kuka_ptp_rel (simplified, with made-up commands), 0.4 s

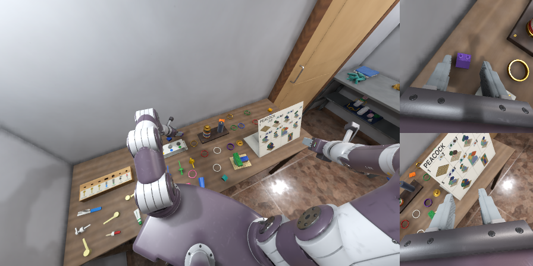R joints 30 5 7 129 96 21 62, 462 -324 419, 71 1 -70, 1 -100 0, 43. L joints 37 63 34 60 95 33 36, 545 399 71, 61 -21 -76, -34 -94 -1, 52. Torso joints 815. Base. Camera 12 26 902, 56 20 -80, 34 -94 0

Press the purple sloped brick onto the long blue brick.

R: PTP_REL {A1 -0.07, A2 0.06, A3 -0.03, A4 -0.05, A5 -0.02, A6 -0.06, A7 0.07}
L: PTP_REL {A1 -0.63, A2 2.31, A3 -1.32, A4 -1.66, A5 -0.47, A6 -0.31, A7 1.24}
